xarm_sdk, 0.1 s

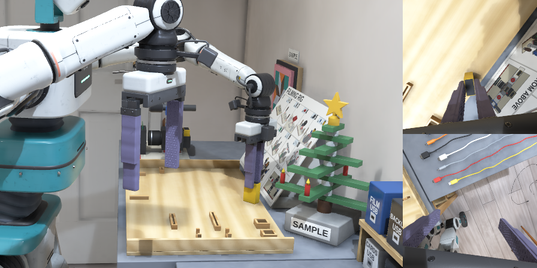R 330 -389 253, 0 0 -100, -42 -91 0, 128. L 563 143 65, 0 0 -100, 65 76 0, 19. Base. Camera 381 -1282 535, 3 97 -24, 100 -2 5
right.set_servo_cartesian([329.8, -389.0, 252.5, 180.0, 0.0, -25.0])
right.set_gripper_position(850)
left.set_servo_cartesian([563.3, 142.9, 64.6, -179.8, 0.1, 139.7])
left.set_gripper_position(128)
base.move(0.0, 0.0, 0.0)

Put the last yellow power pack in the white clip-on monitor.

left.set_servo_cartesian([562.8, 143.9, 70.1, -179.8, 0.1, 139.7])
left.set_gripper_position(51)
